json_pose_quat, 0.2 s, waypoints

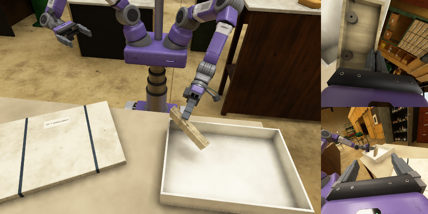R 402 -307 358, 52 85 -7, 84 -53 -15, 94. L 658 188 186, 82 -32 -47, 50 1 87, 8. Camera 1249 134 763, -74 -6 -67, -11 99 3
{"right": {"position": [0.402, -0.307, 0.358], "rotation": [0.376, -0.663, -0.309, -0.569], "gripper": 0.094}, "left": {"position": [0.658, 0.188, 0.186], "rotation": [0.451, 0.658, 0.550, 0.246], "gripper": 0.008}}

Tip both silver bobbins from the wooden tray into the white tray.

{"left": {"position": [0.657, 0.198, 0.189], "rotation": [0.503, 0.600, 0.570, 0.247], "gripper": 0.000}}
